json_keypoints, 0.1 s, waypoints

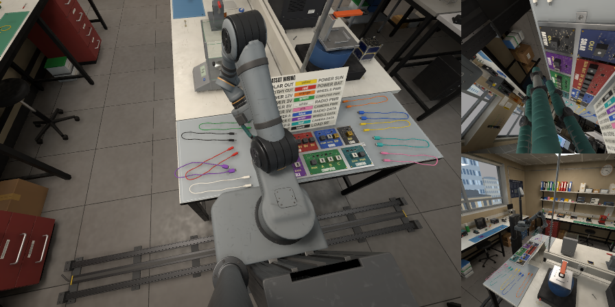R 347 -54 1046, -63 -43 -64, 53 36 -77, 33. Base. Camera 3 160 1697, 46 -8 -89, -17 -98 0
{"arm": {"points": [422.8, -1.8, 1123.0, 332.9, -63.5, 1066.6, 360.7, -44.3, 1026.0]}, "base": [0.0, 0.0, 0.000]}

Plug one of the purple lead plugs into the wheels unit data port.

{"arm": {"points": [423.0, -3.4, 1123.3, 333.0, -64.9, 1066.7, 360.8, -45.7, 1026.2]}, "base": [0.0, 92.9, -0.001]}
